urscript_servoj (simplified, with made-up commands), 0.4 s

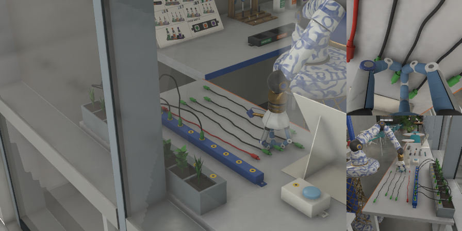R joints -61 58 -41 111 62 37 160, 437 195 -3, 1 -3 -100, -100 0 -1, 2, tips 0 -15 131, 2 2 130, -9 6 129. Torso joints 576. Base. Camera 1644 1354 1013, -50 -73 -47, -81 59 -5
servoj([-1.0724, 1.0088, -0.7200, 1.9389, 1.0873, 0.6451, 2.7858])
rq_move(251)
set_thumb([0.000, -0.015, 0.131])
set_index([0.002, 0.002, 0.130])
set_middle([-0.009, 0.006, 0.129])
set_torso([0.576])
set_base([0.000, 0.000, 0.0000])

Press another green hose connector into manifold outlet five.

servoj([-1.0886, 0.9847, -0.7425, 1.9478, 1.0601, 0.6666, 2.8054])
rq_move(255)
set_thumb([0.000, -0.008, 0.129])
set_index([-0.006, -0.003, 0.126])
set_middle([-0.004, 0.003, 0.127])
